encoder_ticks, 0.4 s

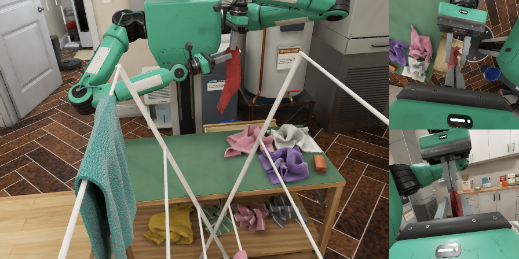R joints 59 26 -84 130 -132 -1 -165, 310 153 1129, -17 96 21, 98 17 0, 30. L joints 108 55 -72 144 -59 92 12, 306 176 1160, 2 -14 -99, -99 -16 0, 3. Torso joints 650. Base. Camera 1498 -81 1531, -85 7 -53, 10 99 -4
2721,2347,1094,3532,550,2039,170,30,3282,2675,1225,3682,1379,3096,2184,3,650,0,0,2048

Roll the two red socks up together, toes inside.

2721,2347,1095,3532,550,2040,170,30,3280,2631,1218,3673,1363,3083,2214,3,650,0,0,2048
